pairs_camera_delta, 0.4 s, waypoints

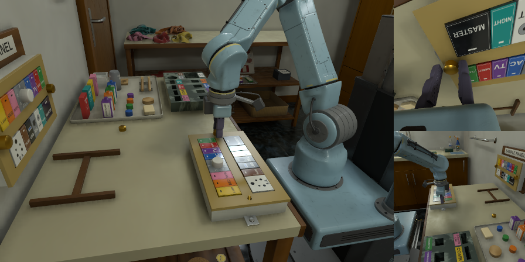R 57 2 688, -2 87 49, 11 49 -86, 28. Camera 388, 2 -87 -48

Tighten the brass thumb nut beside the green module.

position x=+9 y=-2 z=+6 rotation rx=+1.2 ry=-45.1 rz=-25.4
